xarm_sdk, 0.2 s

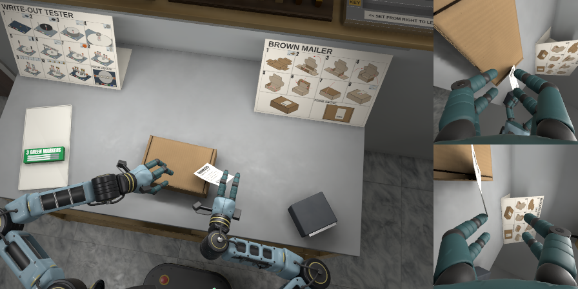R 480 -126 996, 92 -5 -38, 38 -2 93, 58, tips 19 -37 131, 19 37 131, -19 37 131, -19 -36 131. L 468 87 998, 47 -52 -72, 66 -33 67, 25, tips 19 20 131, 19 -21 131, -19 -21 131, -19 21 131. Base. Camera 194 -157 2165, 33 8 -94, 18 -98 -2
right.set_servo_cartesian([480.1, -125.7, 996.0, 112.2, 0.2, 87.1])
right.set_gripper_position(440)
right.move_thumb(18.7, -37.1, 131.1)
right.move_index(18.6, 36.9, 131.2)
right.move_middle(-18.6, 36.9, 131.0)
right.move_ring(-18.6, -36.2, 130.6)
left.set_servo_cartesian([467.9, 87.1, 997.8, 136.8, 11.1, 53.3])
left.set_gripper_position(189)
left.move_thumb(18.6, 20.3, 131.0)
left.move_index(18.6, -20.8, 130.8)
left.move_middle(-18.6, -21.2, 130.9)
left.move_ring(-18.6, 20.7, 130.8)
base.move(0.0, 0.0, 0.0)

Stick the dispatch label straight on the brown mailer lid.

right.set_servo_cartesian([480.2, -125.7, 995.7, 112.2, 0.2, 87.1])
right.set_gripper_position(442)
right.move_thumb(18.6, -37.3, 131.1)
right.move_index(18.6, 37.3, 131.2)
right.move_middle(-18.6, 36.4, 131.1)
right.move_ring(-18.6, -36.6, 130.6)
left.set_servo_cartesian([469.2, 47.3, 993.1, 129.2, 14.9, 56.2])
left.set_gripper_position(191)
left.move_thumb(18.6, 20.5, 131.1)
left.move_index(18.6, -21.3, 131.0)
left.move_middle(-18.6, -21.7, 131.1)
left.move_ring(-18.6, 21.2, 131.0)
base.move(0.1, 0.1, 0.0)
